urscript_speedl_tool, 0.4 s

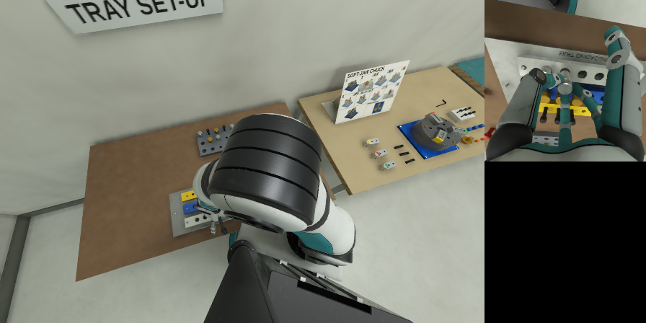R -107 794 100, 0 100 0, -87 0 49, 19, tips 0 -17 145, 90 -30 145, 11 14 146, -11 14 146, -90 -29 145. Base. Head 18 66. Camera 875, 0 91 41, 100 0 0

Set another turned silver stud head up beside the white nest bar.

speedl(in_tool([0.001, -0.001, 0.023, 0.00, 0.00, 0.00]), a=5)
rq_move(249)
set_thumb([0.000, 0.000, 0.000])
set_index([0.000, 0.000, 0.000])
set_middle([0.000, 0.000, 0.000])
set_ring([0.000, 0.000, 0.000])
set_little([0.000, 0.000, 0.000])
set_base([0.000, 0.000, 0.000])
set_head([0.00, 0.00])
